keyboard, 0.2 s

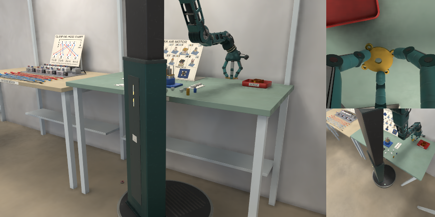R 430 259 1728, 0 100 0, -96 0 -27, 47, tips 0 -29 151, 30 17 152, -28 16 152. Base. Camera 1166, 0 26 96, 100 0 0

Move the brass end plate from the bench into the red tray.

> d8 r28 s3 q1 x15
